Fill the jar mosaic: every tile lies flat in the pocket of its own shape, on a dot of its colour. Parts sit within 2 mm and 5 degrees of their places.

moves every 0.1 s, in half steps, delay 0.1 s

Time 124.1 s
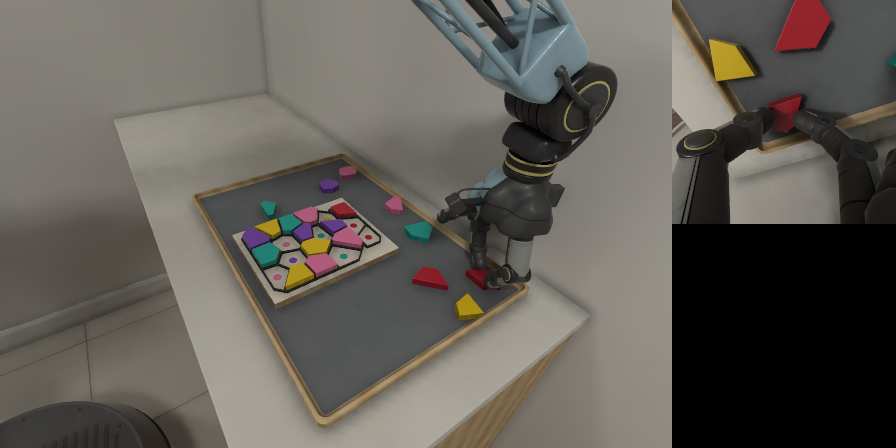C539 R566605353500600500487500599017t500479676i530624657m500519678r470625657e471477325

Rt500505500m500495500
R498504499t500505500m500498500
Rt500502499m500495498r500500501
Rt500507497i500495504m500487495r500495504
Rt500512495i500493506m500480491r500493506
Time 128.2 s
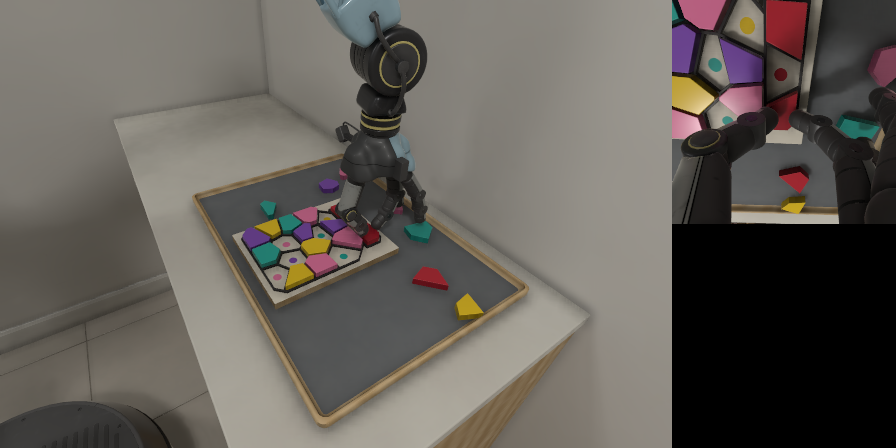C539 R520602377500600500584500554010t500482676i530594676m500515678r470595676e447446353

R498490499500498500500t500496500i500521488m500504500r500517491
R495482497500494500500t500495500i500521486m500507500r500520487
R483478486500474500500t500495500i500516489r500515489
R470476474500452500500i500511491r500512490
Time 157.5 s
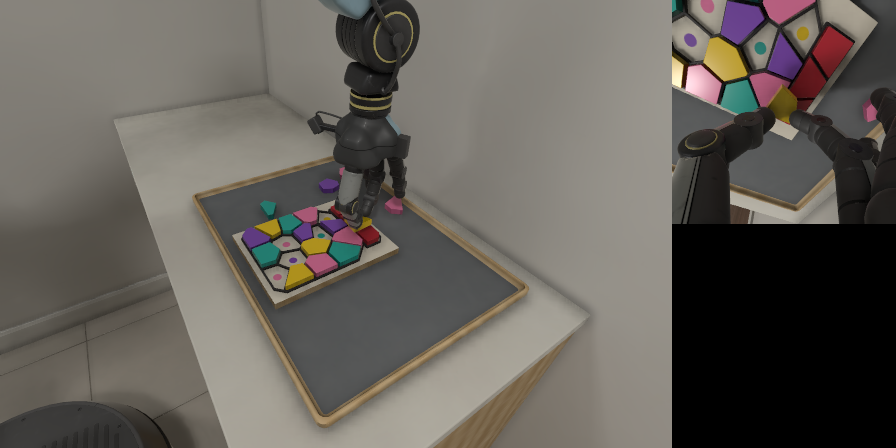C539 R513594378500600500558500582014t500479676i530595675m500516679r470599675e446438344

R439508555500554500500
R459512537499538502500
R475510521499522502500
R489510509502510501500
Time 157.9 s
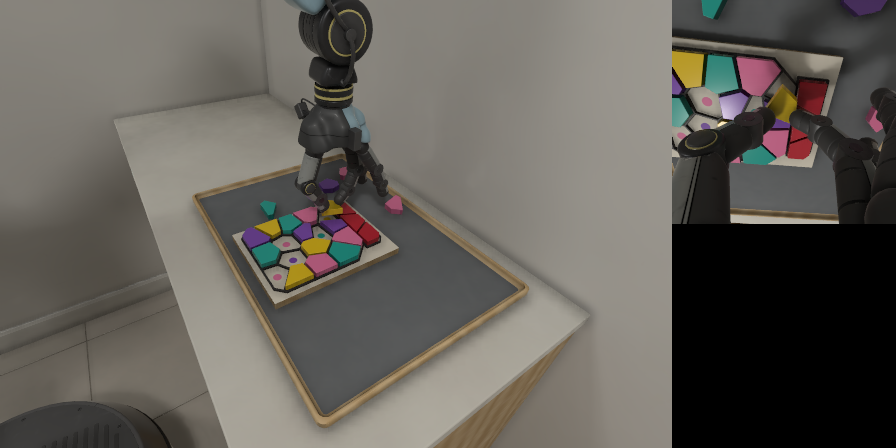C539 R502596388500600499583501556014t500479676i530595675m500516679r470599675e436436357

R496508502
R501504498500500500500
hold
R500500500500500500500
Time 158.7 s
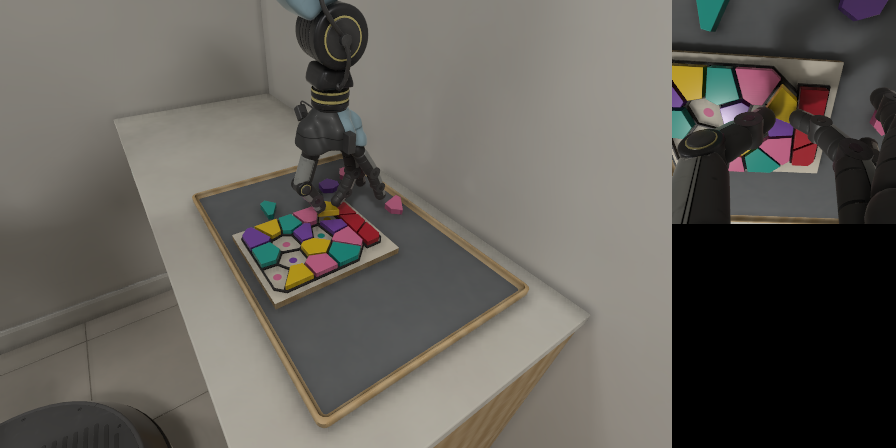C539 R501597389500600500584500554014t500479676i530595676m500516679r470599675e436437358

R501520498t500510497m500485494
R501516498t500509497m500486494
R500510500m500487495
R500506500
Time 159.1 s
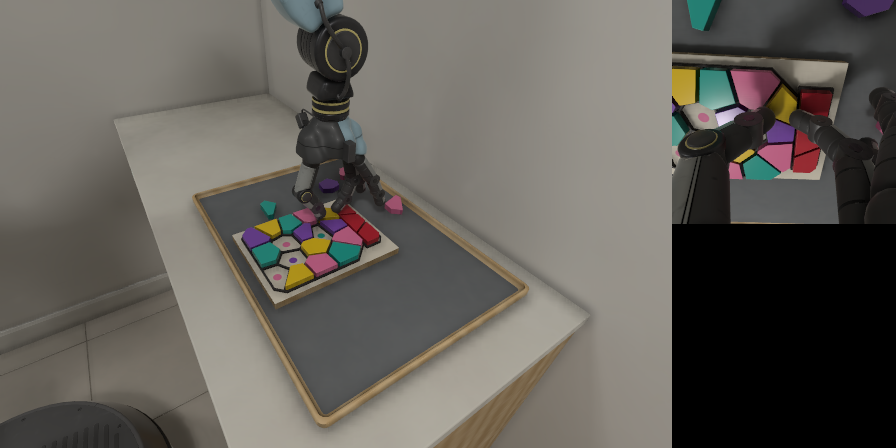C539 R501601389500600500585500553014t500479676i530594676m500516679r470599675e438439359

R500504500t500508497m500488495
hold
hold
hold
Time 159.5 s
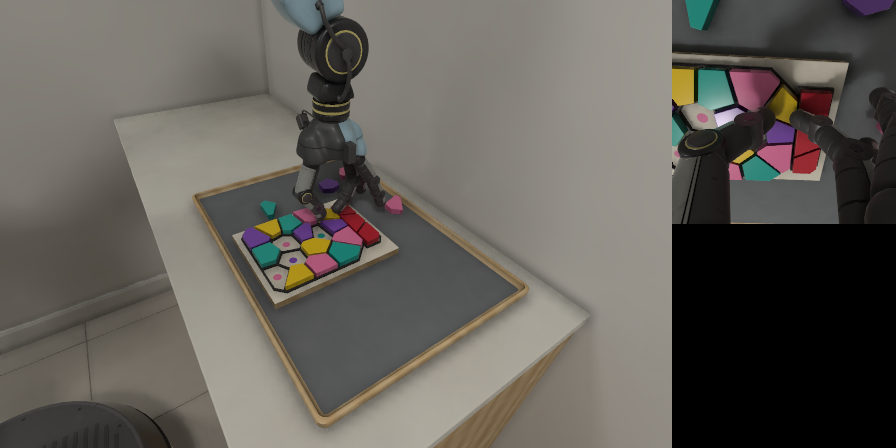C539 R502601389500600500585501553014t500479676i530594676m500516679r470599675e438440359

hold
Rt500506498i500503499m500490496r500503498
R500500500t500499499i500515492m500500498r500512493
R499492502t500492500i500521487m500510499r500519487
R499484504501494498500t500489500i500521486m500514500r500516489
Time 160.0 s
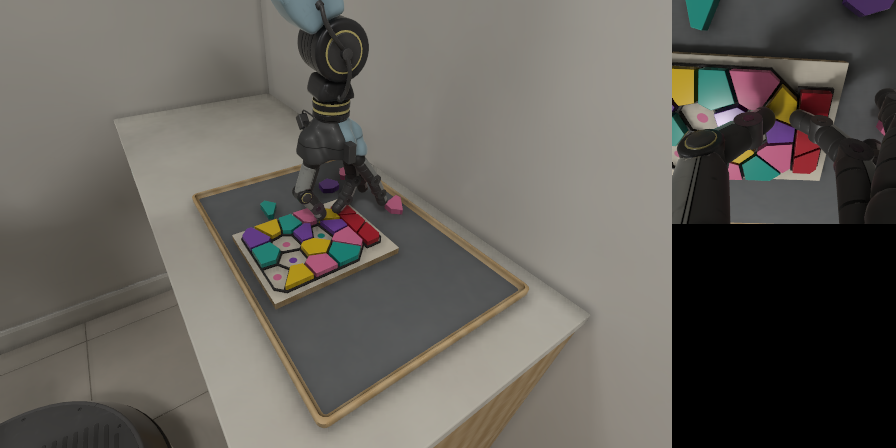C539 R502601389500600500585501553015t500478676i530603672m500516678r470607671e438440359

R500478514501474498500i500515489r500512490
R497478528500452500500i500509493r500509492
R497484545500432500500i500506495
R497492556500418500500r500504497
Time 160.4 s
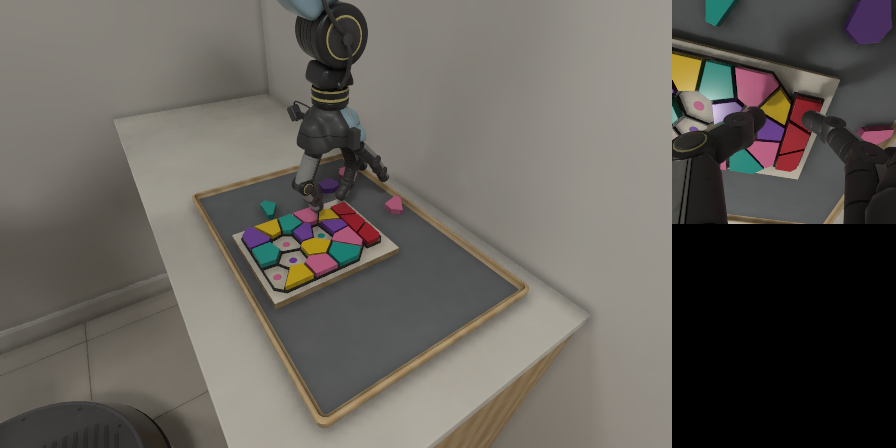C539 R501597393500600500569500572038t500468676i530622659m500530678r470622659e437438358

R497498562500410500500
R497500562500410500500
R496498564500410500500
R497500562500410500500
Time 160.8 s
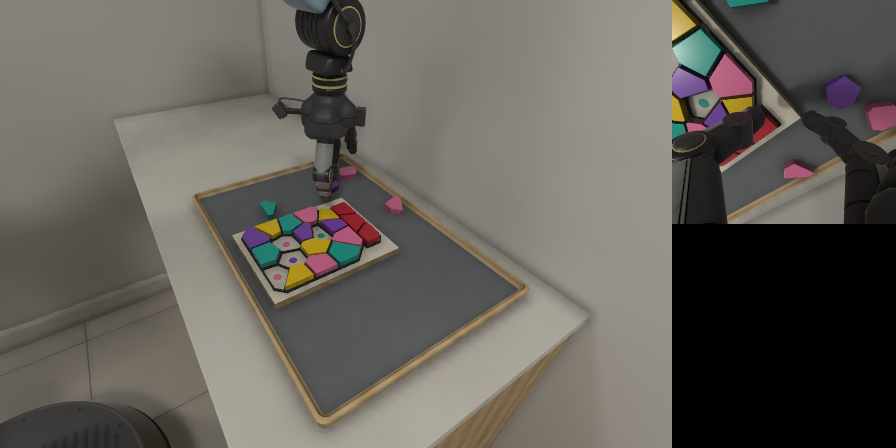C539 R501596406500600500510500599039t500468676i530624657m500530678r470625657e441441356

R497500562500410500500
R496500561501414498500
R497504552501422498500
R497508542500434500500
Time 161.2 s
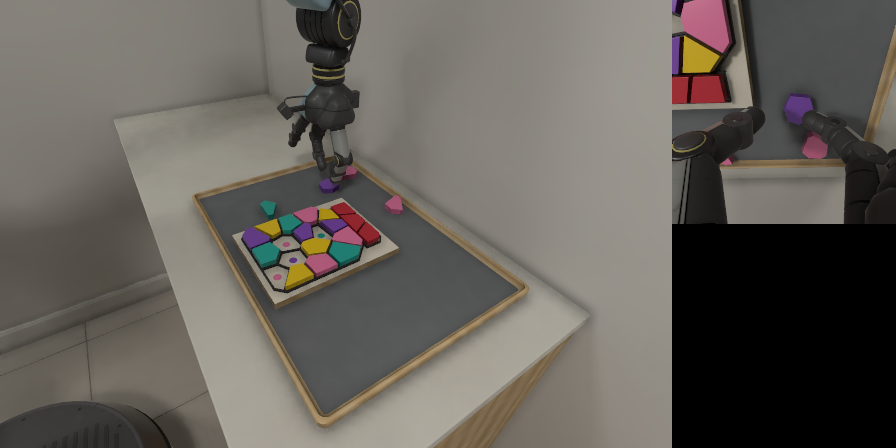C539 R500596419501600500447501585039t500468676i530624657m500530678r470625657e445446356

R499512529502454501500
R499510519502472501500
R500508507500488500500
R499508502501496498500
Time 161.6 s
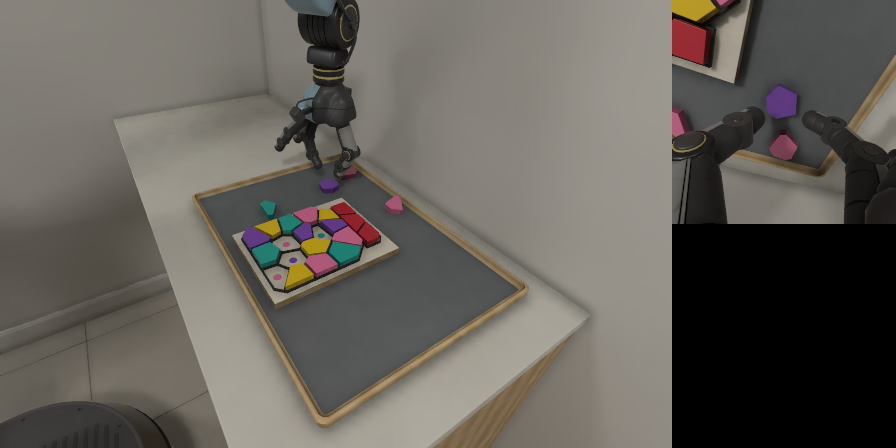C539 R500598425500600500424500565039t500468676i530624657m500530678r470625657e449452356

R500504500
hold
hold
hold
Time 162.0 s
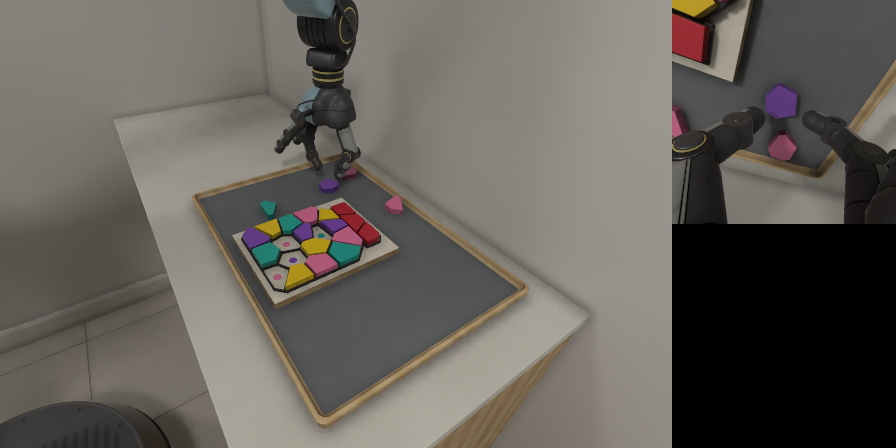C539 R500599425500600500423500564039t500468676i530624657m500530678r470625657e449452356

R498512499t500502500m500498500
R500524497499498502500t500505500m500494500
R500530497t500505500
R500526500t500505500m500494500
R500516500t500505500m500494500
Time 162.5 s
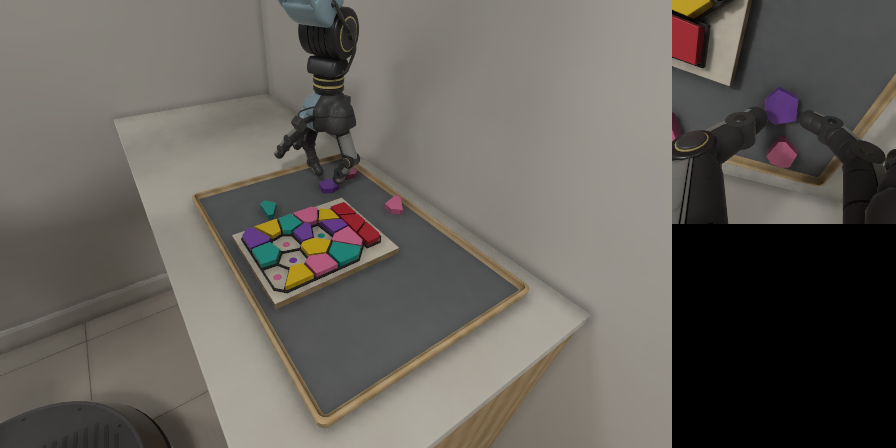C539 R500603425500600500423500564031t500471676i530624657m500526678r470625657e450455357

R500508500t500505500m500494500
R500504500t500505500m500494500
Rt500505500m500494500
Rt500505500m500493499
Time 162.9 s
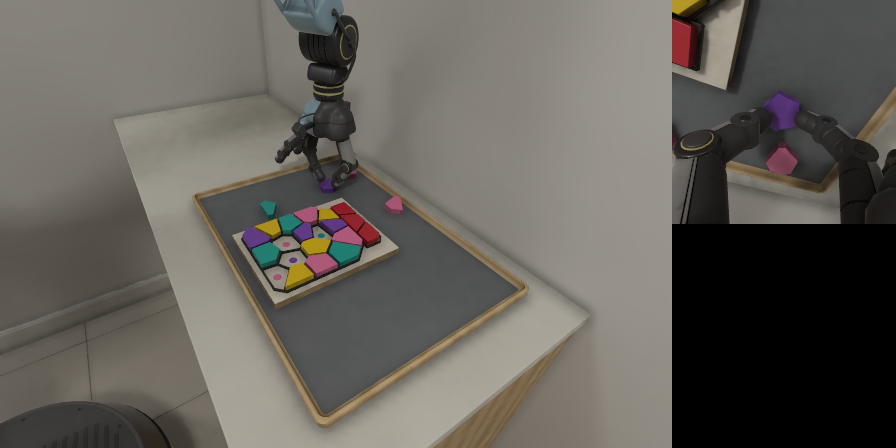C539 R500605425500600500423500564021t500476676i530624657m500521679r470625657e450456358

Rt500505500m500492499
Rt500501500m500493499
Rt500503499m500494498r500499501
Rt500508496i500497503m500487494r500496504
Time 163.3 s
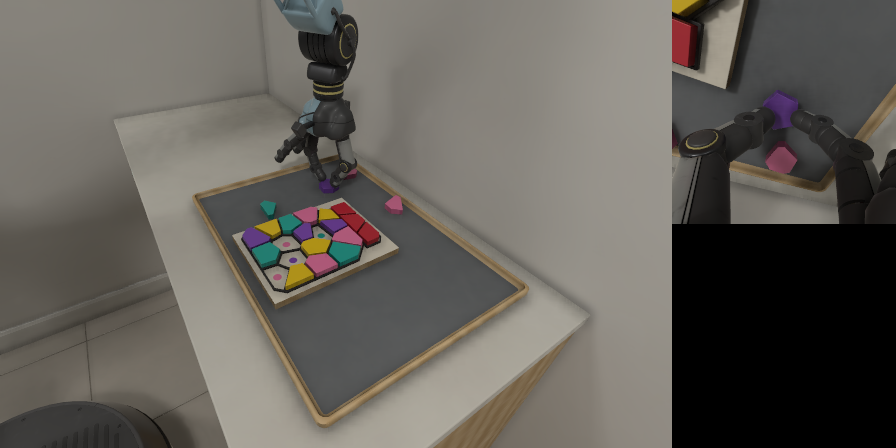C539 R500605425500600500423500564015t500478677i530624657m500517679r470625657e450456358

Rt500514495i500494505m500480491r500493506
Rt500515494i500492506m500478490r500491507
R498500499i500492506r500490507
R500494497i500492506r500494505
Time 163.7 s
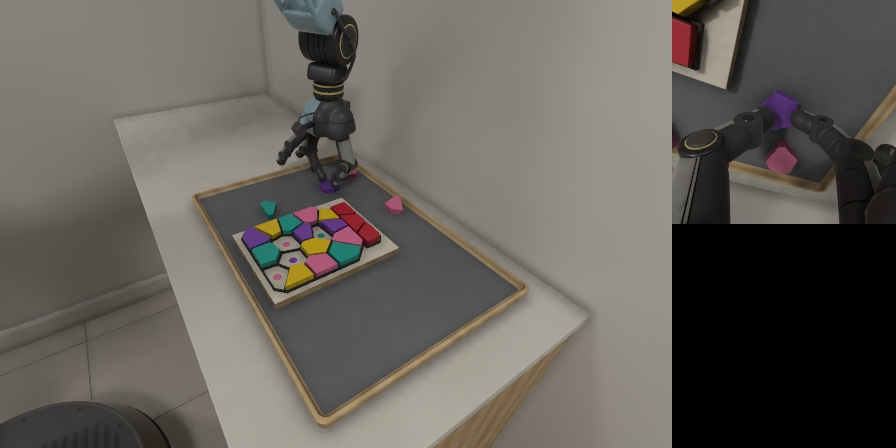C539 R500605425500600500423500564015t500478676i530617662m500517679r470614666e450456358

R499482494i500492505r500498501
R499470492500502500500i500492505
R496462482500508500500i500492505r500499501
R493462468500512500500i500493504r500495503
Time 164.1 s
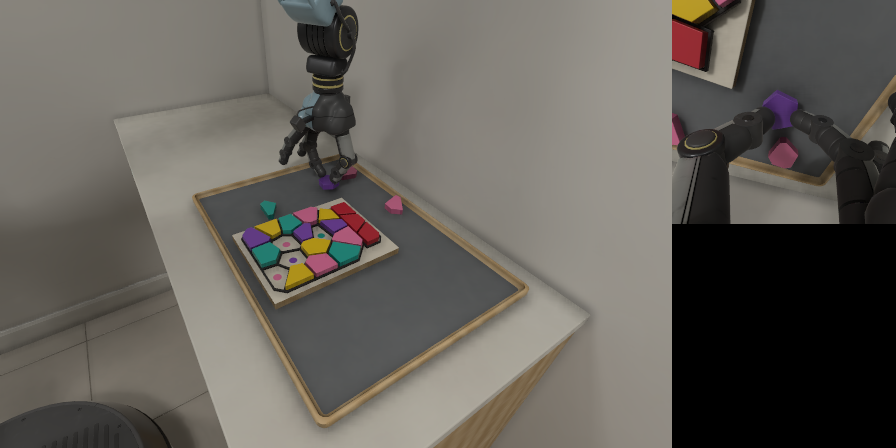C539 R500601423500600500424500565015t500478676i530608669m500517679r470608670e449453356

R489468443500516500500i500493504
R483476421500520500500i500493504r500497501
R478484401500526500500i500494503r500497501
R475490387500528500500i500494503r500496502
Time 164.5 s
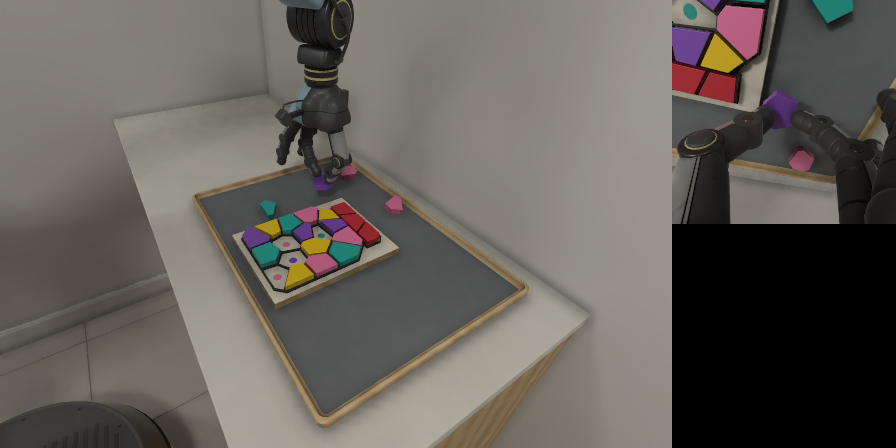C539 R497595410501600500433500574015t500478676i530599674m500517679r470603672e446443350

R475494379499528502500r500494503
R477498378499530502500e482454453
R477500378499530502500e483458456
R473500383499528502500r500497501
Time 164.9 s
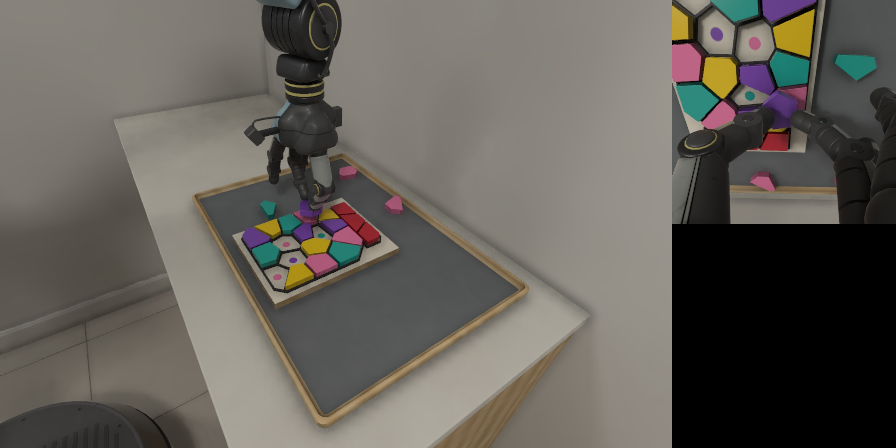C539 R491594385501600500451500587015t500478676i530595676m500517679r470598675e442432339

R478502396499526502500
R483508417499522502500
R488510445499514502500
R493510465500508500500
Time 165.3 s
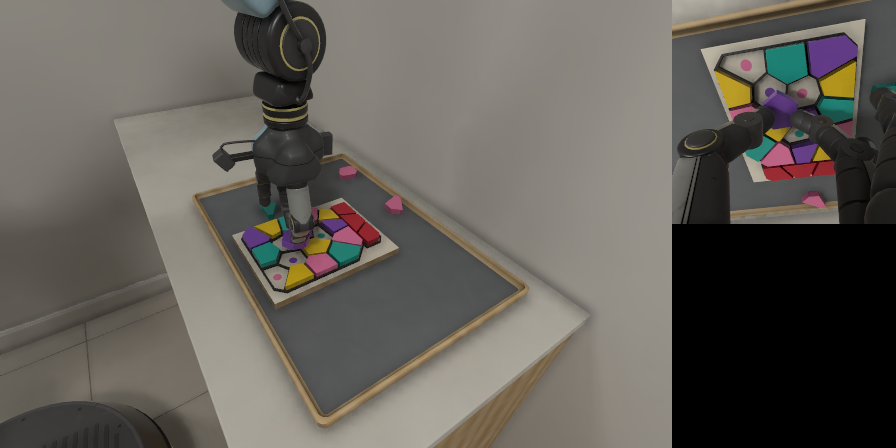C539 R487595365500600500467500594015t500478676i530595676m500517679r470595676e440426330

R497510483
R501508496
R500504500497500500500
hold
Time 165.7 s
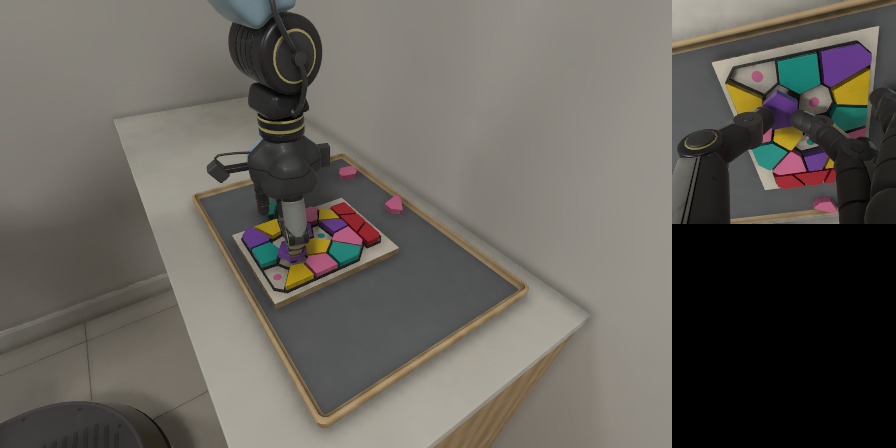C539 R486597361500600500469500595015t500478676i530595676m500517679r470595676e441426329

R499500502
hold
hold
hold
R502508501t500513495m500481492r500499500
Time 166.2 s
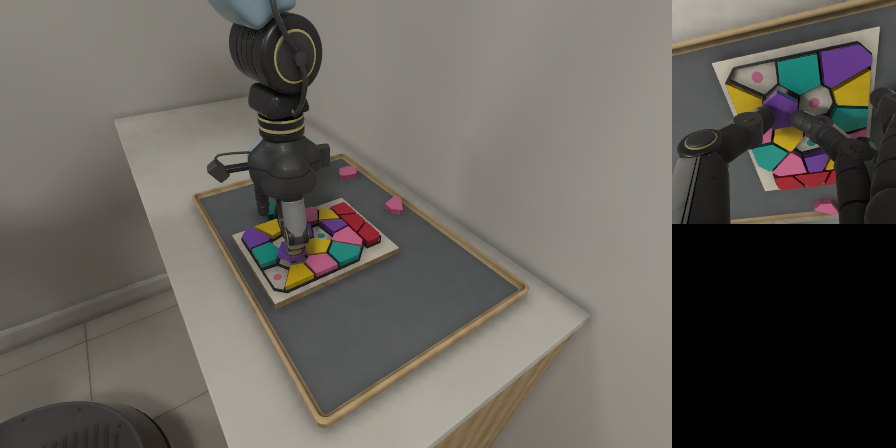C539 R486597361500600499469501595015t500478676i530595676m500517679r470595676e441426330

R500518503t500512496m500483493
R500520503500502500500t500511496m500484493
R499516502t500510497m500485494
R498512499m500486495
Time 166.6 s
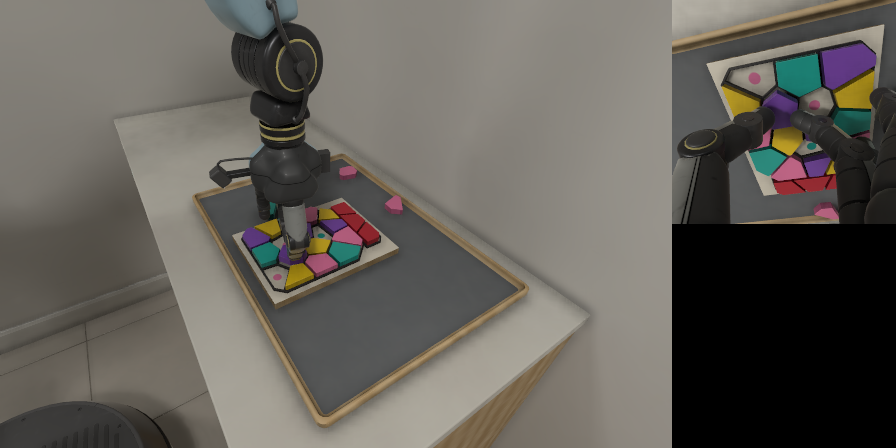C539 R486600362500600499470501595015t500478676i530595676m500517679r470594676e442428331

R500508500t500509497
Rm500487495
R500502500
hold
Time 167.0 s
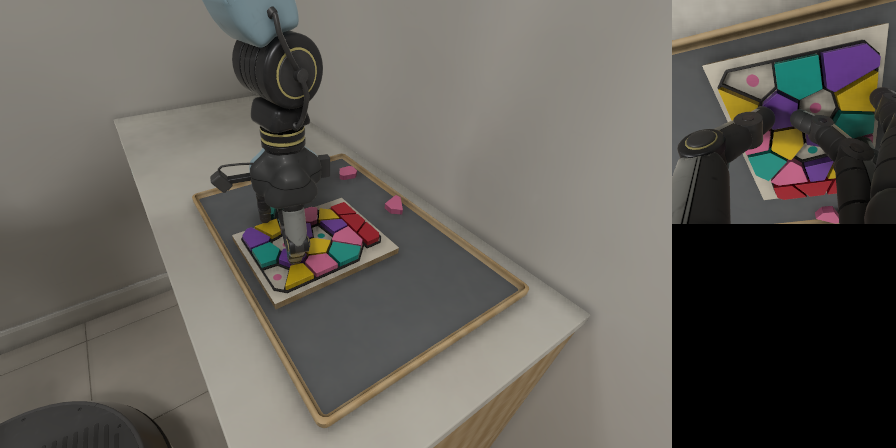C539 R486601362500600499470501595015t500478676i530595676m500517679r470594676e443429332

hold
R500500500t500507497i500503499m500489495r500503499
R500498500t500503498i500513493m500496497r500515493
R501490498500498500500t500499499i500521488m500503499r500521488
R501482491500494500500t500498500m500505500r500521487
R508478469500478500500t500497500i500516489m500506500r500516489
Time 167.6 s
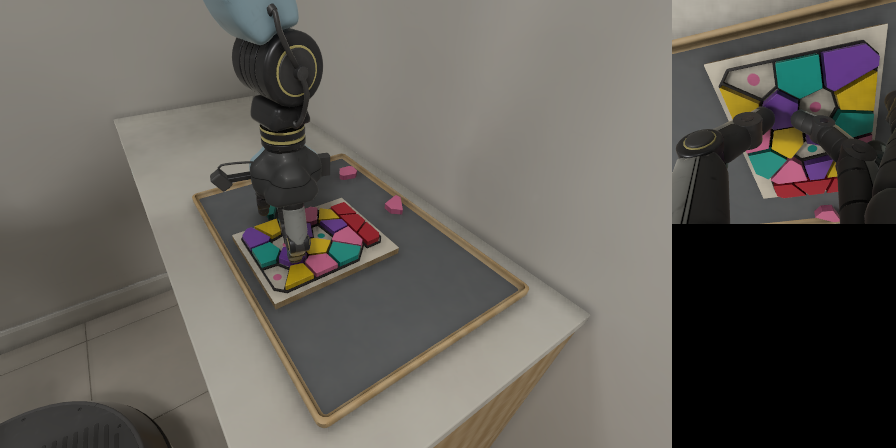C539 R486600362500600500469500595017t500478676i530611668m500518678r470611668e443429331

R513478448500464500500i500511491m500504500r500511491
R512480449502466501500t500499500m500501500
R507482466502478501500
R503494485500490500500i500504496
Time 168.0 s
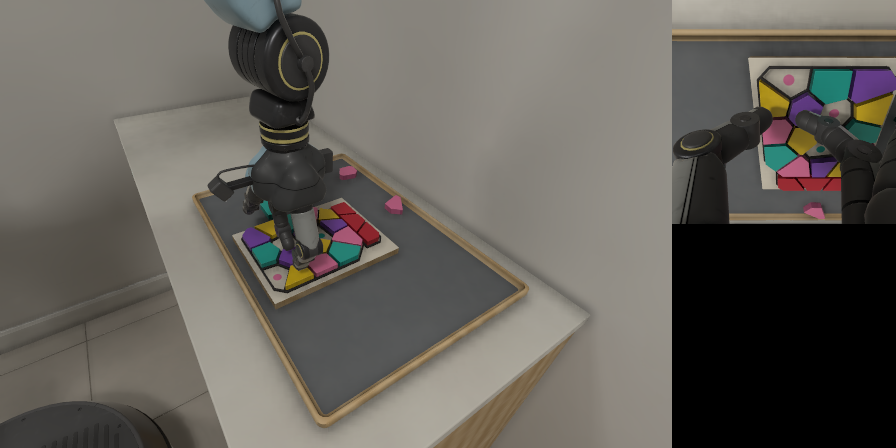C539 R488596353500600500449500586024t500475676i530621660m500523678r470622660e443426321

R501502496
hold
R500502500500500500500
hold
hold
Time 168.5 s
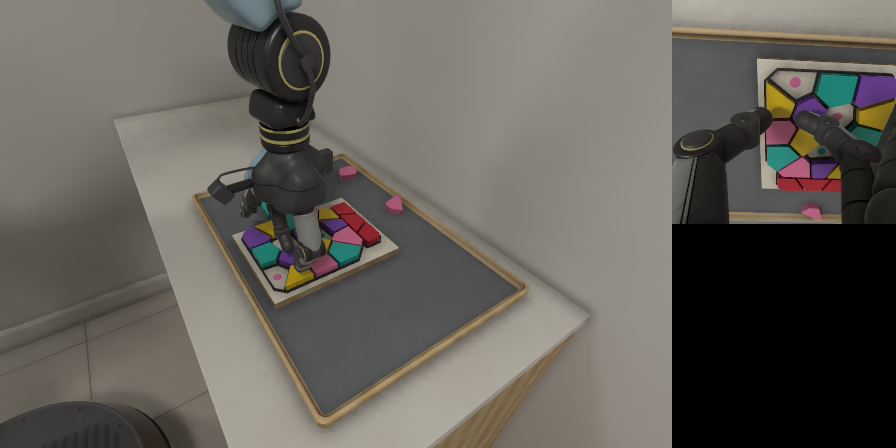C539 R488596352500600500447500585023t500475676i530621660m500522678r470622659e443425318

R496500509500492500500t500498500m500502500
R491500523500480500500t500497500m500503500
R483502542500462500500
R478504558500448500500
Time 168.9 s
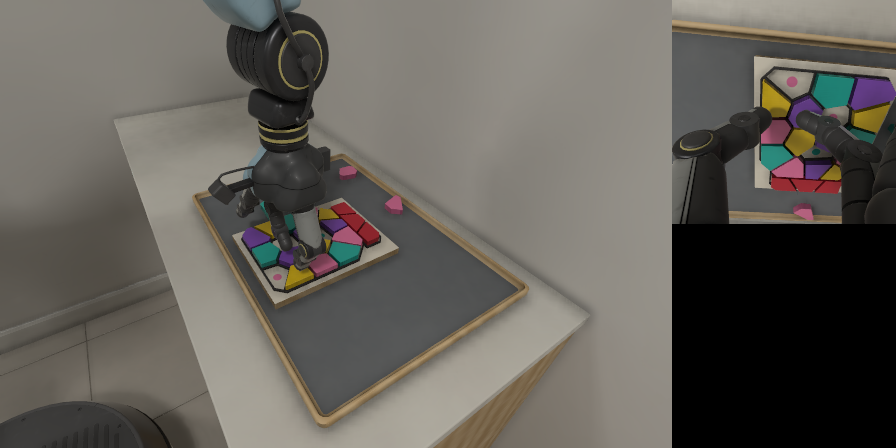C539 R487596354500600500441500581026t500474676i530621660m500524678r470622659e443426319

R470504577500432500500
R464504592500422500500
R459504599500416500500
R461506600500416500500
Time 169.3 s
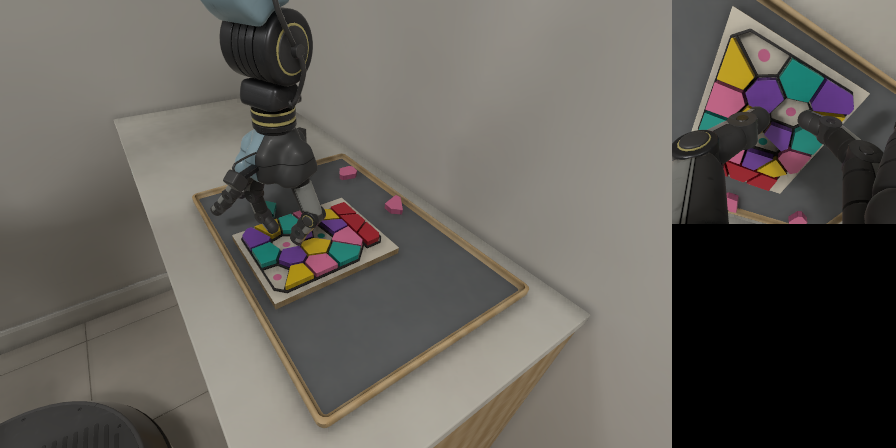C539 R482597369500600500411500545029t500473676i530621660m500525678r470622659e444428324

R462506598501416498500
R460506597500418500500
R467504584500426500500
R474502567502438501500
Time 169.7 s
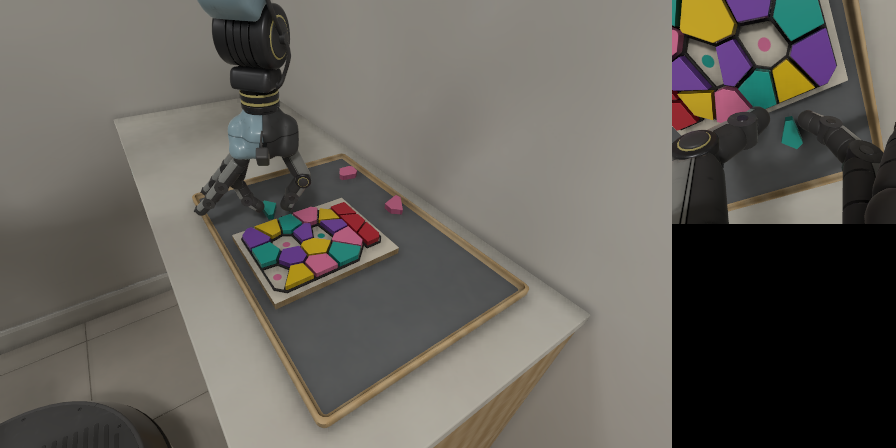C539 R473598390500600499401500484029t500473676i530621660m500525678r470622659e447433331

R482502546503458500500
R489502529501476498500
R493504513500488500500
R498504503
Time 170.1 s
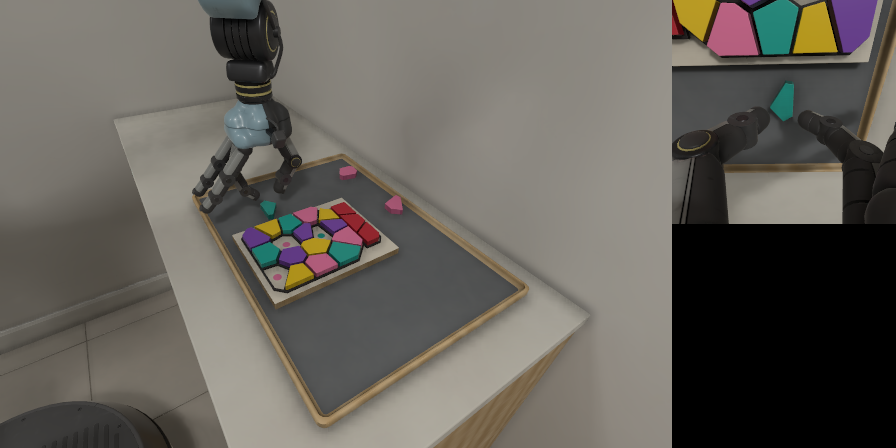C539 R469599401500600500413500451029t500473676i530621660m500525678r470622659e449437334

hold
hold
hold
R500512497t500504500i500504497m500497500
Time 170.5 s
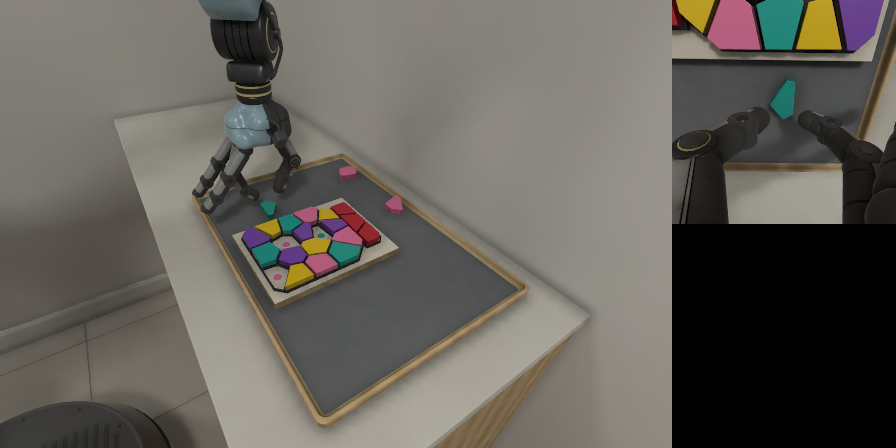C539 R469599402500600500413500450029t500473676i530621660m500525678r470622659e449438334

R500524497t500505500m500495500
R498530499500498500500t500505500
R500526500t500505500m500495500
R500516500t500505500m500495500
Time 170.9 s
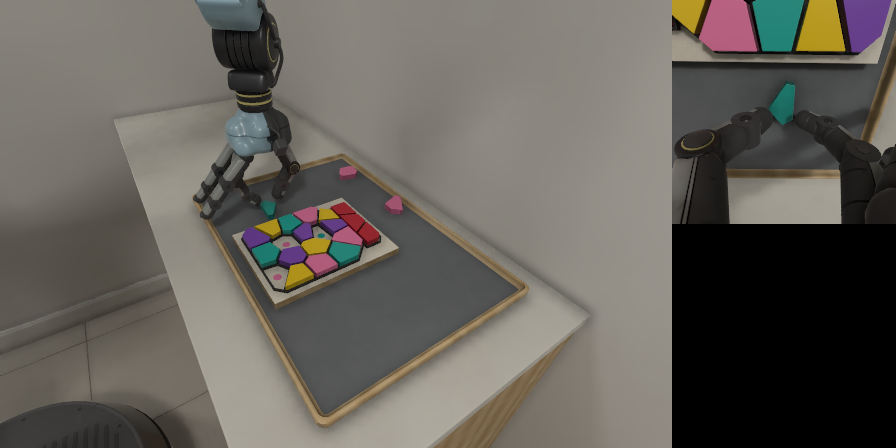C539 R469603401500600500414500450021t500477676i530624657m500521678r470622659e451441336

R500508500t500505500m500495500
R500504500t500505500m500495500
Rt500505500m500495500
Rt500505500m500494500
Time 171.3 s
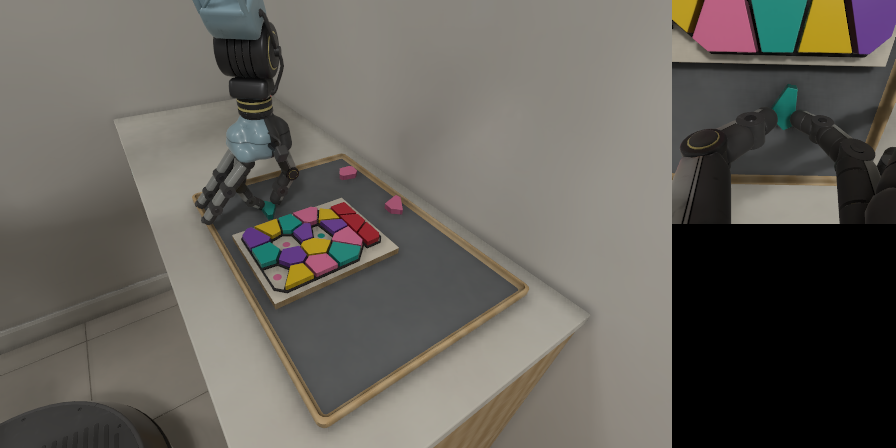C539 R469605402500600500414500449012t500481676i530625657m500517678r470622659e451442337

Rt500505500m500494500
Rt500500499m500497500
R501506498t500505497i500498502m500492496r500501499
Rt500510496i500493506m500484493r500498502
Rt500515494m500479490r500494505
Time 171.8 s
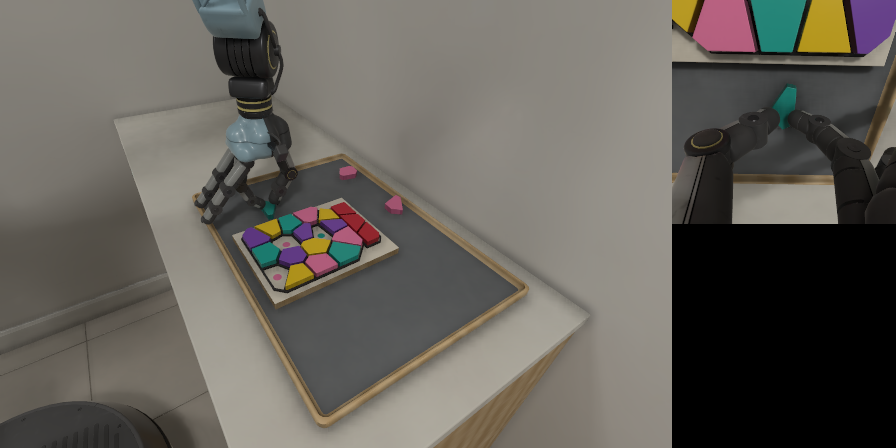C539 R469605402500600500414500449008t500483676i530625657m500514679r470622659e451442337

R501504498i500492506r500492507
R501500498i500492506r500492506
R501494498i500492506r500493505
R501482498500504500500i500492505r500494504
